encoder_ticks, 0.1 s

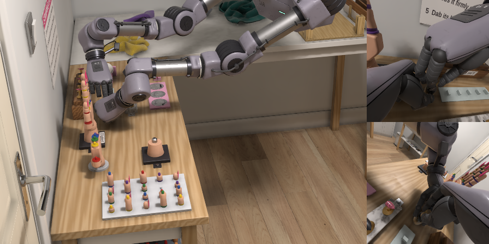R joints 62 -8 41 33 -91 -69, 680 -78 64, 1 3 -100, 18 98 3, 6, tips 16 35 124, 21 54 125, 5 57 126, -11 40 61, -27 38 55. L joints 52 -18 42 28 -63 13, 685 -74 23, -25 -68 -69, -97 20 16, 7, tips 13 -31 124, 22 -63 125, 5 -43 65, -12 -41 57, -27 -39 53. Torso joints 398. Base. Camera 1238 1685 949, -38 -80 -47, -89 45 -5
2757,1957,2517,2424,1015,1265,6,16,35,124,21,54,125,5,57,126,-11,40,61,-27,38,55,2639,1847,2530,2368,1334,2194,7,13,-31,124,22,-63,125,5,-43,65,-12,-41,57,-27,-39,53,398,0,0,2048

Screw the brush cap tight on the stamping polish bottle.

2713,1951,2601,2398,1019,1338,0,18,57,115,20,42,120,5,43,120,-11,41,58,-27,38,53,2637,1847,2534,2367,1333,2193,0,19,-62,110,19,-31,109,5,-43,64,-11,-41,57,-27,-39,52,398,0,0,2048
